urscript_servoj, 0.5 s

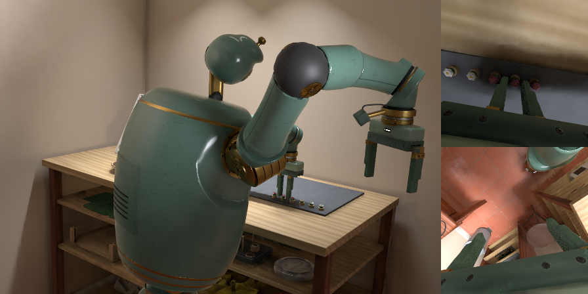R joints 38 137 -15 122 164 -98 42, 324 -422 278, 0 0 -100, 0 100 0, 110. L joints 99 44 -94 105 116 -101 114, 510 204 32, -1 0 -100, -37 93 0, 24. Torso joints 219. Base. Camera -490 -1164 565, 46 86 -22, 88 -47 5
servoj([0.6673, 2.3833, -0.2637, 2.1313, 2.8600, -1.7070, 0.7312]) # right
rq_move(0) # right
servoj([1.7246, 0.7746, -1.6400, 1.8297, 2.0317, -1.7679, 1.9914]) # left
rq_move(199) # left
set_torso([0.219])
set_base([0.000, 0.000, 0.0000])

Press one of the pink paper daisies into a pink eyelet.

servoj([1.7251, 0.7740, -1.6399, 1.8283, 2.0325, -1.7682, 1.9906]) # left
rq_move(254) # left
set_base([0.000, 0.000, -0.0002])
